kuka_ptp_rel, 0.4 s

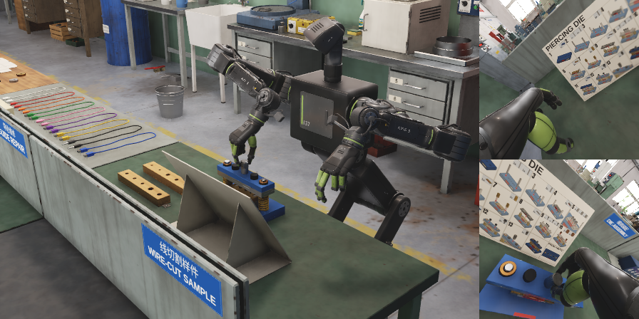R joints 122 14 -107 112 79 -81 110, 438 1 169, 1 0 -100, 98 -20 1, 11, tips 14 28 124, 15 63 125, 6 44 65, -10 43 58, -22 41 52. L joints 97 84 -74 114 81 -79 30, 438 396 209, 0 0 -100, -100 -1 0, 68, tips 15 -5 124, 24 -88 126, 6 -89 125, -10 -40 66, -21 -39 59. Torso joints 370. Base. Camera 1503 1344 939, -56 -72 -41, -78 62 -3

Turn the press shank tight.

R: PTP_REL {A1 0.16, A2 -11.75, A3 -2.20, A4 -15.66, A5 16.34, A6 -15.54, A7 26.54}
R: GRIP(0.0)
R: SET_thumb({thumb_x 0.7, thumb_y 2.7, thumb_z -1.0})
R: SET_index({index_x 0.5, index_y -3.0, index_z -0.6})
R: SET_middle({middle_x 0.1, middle_y 0.8, middle_z -2.2})
R: SET_ring({ring_x -0.9, ring_y 0.9, ring_z -1.0})
R: SET_little({little_x 0.8, little_y 1.0, little_z -1.3})
L: PTP_REL {A1 0.13, A2 -0.21, A3 0.09, A4 0.06, A5 -0.04, A6 -0.28, A7 0.20}
L: GRIP(67.9)
